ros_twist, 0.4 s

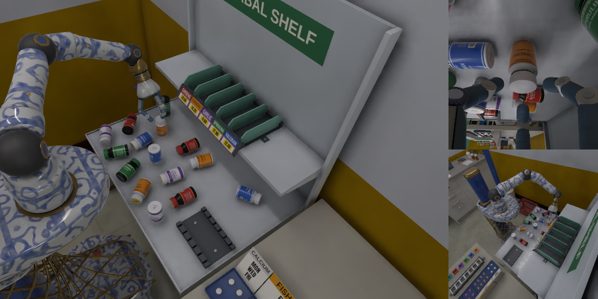R 518 225 844, 8 -49 -87, 93 -28 25, 48, tips 0 -37 147, 32 19 147, -19 10 146. Base. Camera 142 -658 1728, 42 50 -76, 81 -59 5

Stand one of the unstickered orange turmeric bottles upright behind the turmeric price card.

twist: {linear: {x: 0.005, y: -0.023, z: -0.030}, angular: {x: 0.00, y: 0.00, z: 0.00}}
gripper: {position: 0.048}
thumb: {thumb_x: 0.000, thumb_y: 0.000, thumb_z: 0.000}
index: {index_x: 0.000, index_y: 0.000, index_z: 0.000}
middle: {middle_x: 0.000, middle_y: 0.000, middle_z: 0.000}
cmd_vel: {linear: {x: 0.000, y: 0.000}, angular: {z: 0.000}}
